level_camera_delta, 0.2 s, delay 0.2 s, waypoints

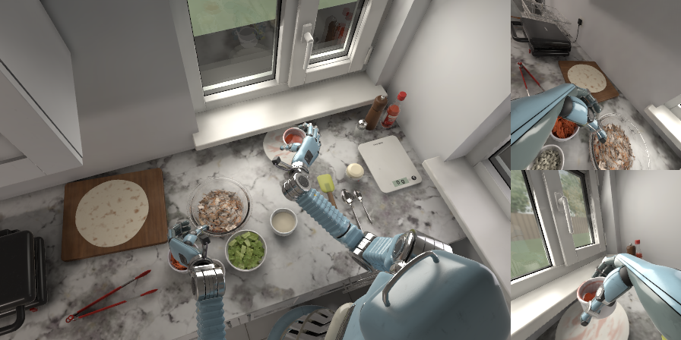R 147 1057 690, -48 64 60, 69 -15 71, 82, tips 16 37 130, 25 135 127, 6 135 127, -11 132 122, -28 131 106. L -166 1001 339, 43 51 75, 88 -41 -24, 48, tips 16 -57 128, 25 -122 127, 6 -122 127, -11 -123 122, -27 -126 106. Camera 1194, 1 88 47, 100 -1 0

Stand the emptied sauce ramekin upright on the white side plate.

R506543522498527509486t500509501i499489500m500494500r500498500 L500501500501500501499t500501500i500500500m500501500r500500500l500500500
